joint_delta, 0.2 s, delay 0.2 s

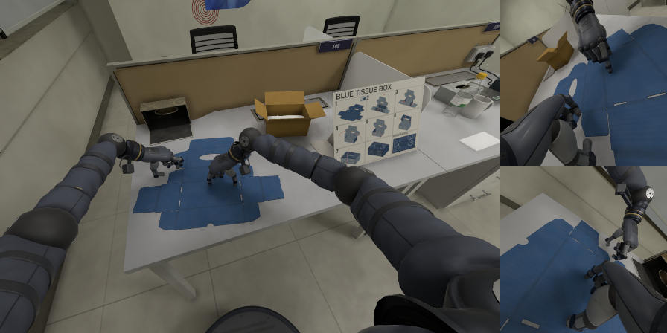R joints 58 19 -67 67 82 -59 -44, 588 -13 16, 0 0 -100, 19 98 0, 52, tips 17 2 125, 15 94 126, 6 44 71, -10 41 64, -22 40 58. L joints 61 19 -49 33 92 -68 -76, 682 176 17, 3 -9 -100, -31 95 -9, 28, tips 16 -17 107, 16 -77 108, 6 -44 74, -10 -40 66, -21 -39 59. Torso joints 646. Base. Head -12 48. Camera 125 -16 606, 66 -14 -74, -21 -98 0

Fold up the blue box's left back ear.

R491498499487501506485506t498496499i500501500m500500501r500500501l500500500 L507483501461500501479501t500500500i500500500m500500500r500500500l500500500 B500500500 E499500
